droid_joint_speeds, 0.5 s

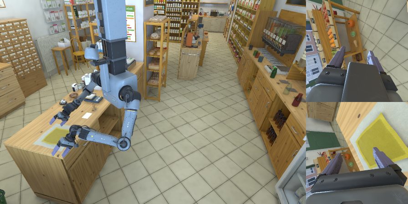R joints -3 49 -26 128 8 -79 -51, 471 -326 1031, 66 -30 -69, -74 -9 -66, 94. L joints 31 23 -48 106 -15 -76 -24, 591 73 1059, 74 -3 -67, -67 1 -74, 70. Torso joints 542. Base. Camera 719 1129 2050, -60 -59 -54, -71 70 2

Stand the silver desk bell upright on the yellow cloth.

[-0.79, -0.41, 1.10, 0.04, -0.35, 0.26, -0.51, 0.00, 0.00, 0.00, 0.00, 0.00, 0.00, 0.00, 0.00, 0.25, 0.000, 0.000, 0.000, 0.000]
